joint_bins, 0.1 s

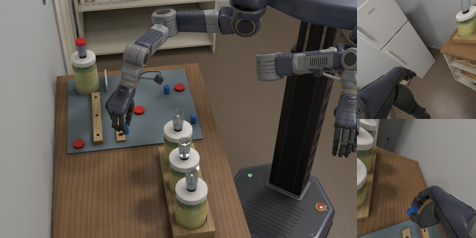R joints 68 79 -78 82 71 -64 10, 573 -392 993, 0 0 -100, 100 5 0, 14, tips 15 32 124, 24 61 126, 7 61 125, -10 40 59, -21 40 53. L joints -58 81 56 137 -79 -98 -51, 355 237 1084, 0 0 -100, -94 -34 0, 96, tips 15 12 123, 21 -106 124, 4 -106 125, -13 -107 122, -28 -104 102. Torso joints 586. Base. Camera 1526 430 2158, -62 -40 -67, -54 84 0

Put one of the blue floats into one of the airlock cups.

118 133 130 128 126 124 139 0 128 128 128 128 128 128 128 128 128 128 128 128 128 128 128 128 127 129 128 129 128 128 255 128 128 128 128 128 128 128 128 128 128 128 128 128 128 128 129 128 128 128
